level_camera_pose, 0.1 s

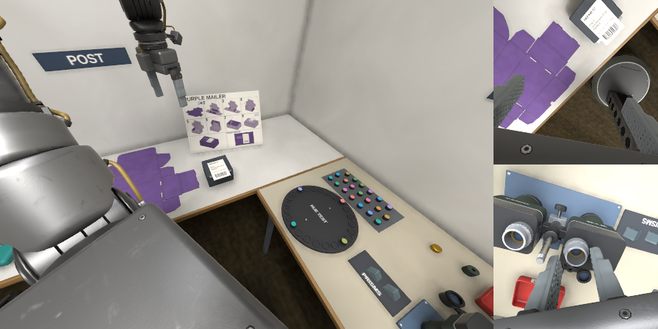R 482 416 -29, 0 100 0, -80 0 60, 33. L -228 195 493, 0 100 0, 80 0 -60, 110. Base. Head 37 44. Camera 1464, 0 69 72, 100 0 0
R621604243500600500420500560033 L443549373500600500580500440110 B500500500 E500500

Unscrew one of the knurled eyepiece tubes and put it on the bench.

R621604243500600500464500593033
